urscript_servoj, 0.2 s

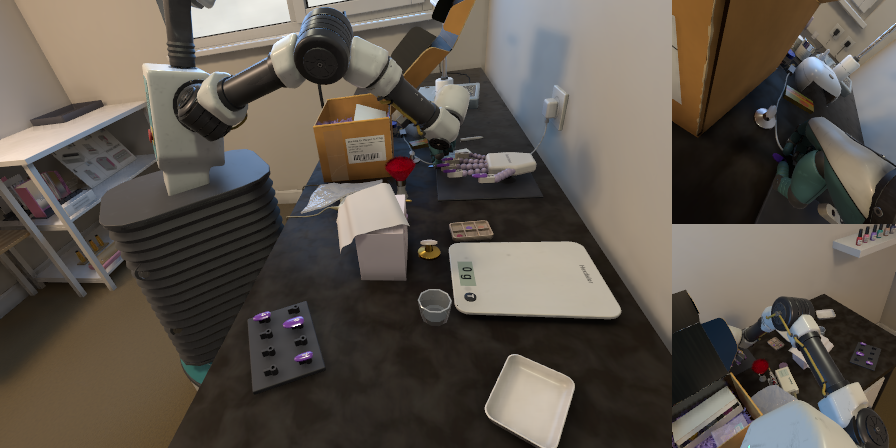R joints -39 133 79 18 43 69, 591 -366 751, 0 1 -100, 55 84 1, 3, tips 17 34 106, 18 60 107, 6 44 74, -10 41 65, -21 39 59. Torso joints 137. Base. Camera -16 -1055 1195, 32 77 -55, 87 -47 -16
servoj([-0.6742, 2.3202, 1.3812, 0.3137, 0.7535, 1.2113])
rq_move(247)
set_thumb([0.017, 0.034, 0.106])
set_index([0.018, 0.060, 0.107])
set_middle([0.006, 0.044, 0.074])
set_ring([-0.010, 0.041, 0.065])
set_little([-0.021, 0.039, 0.059])
set_torso([0.137])
set_base([0.000, 0.000, 0.0000])

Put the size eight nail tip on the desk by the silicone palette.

servoj([-0.7330, 2.3695, 1.2761, 0.3047, 0.9110, 1.1129])
rq_move(248)
set_thumb([0.018, 0.034, 0.106])
set_index([0.018, 0.059, 0.107])
set_ring([-0.010, 0.040, 0.066])
set_little([-0.021, 0.039, 0.058])
set_base([0.000, 0.000, 0.0003])
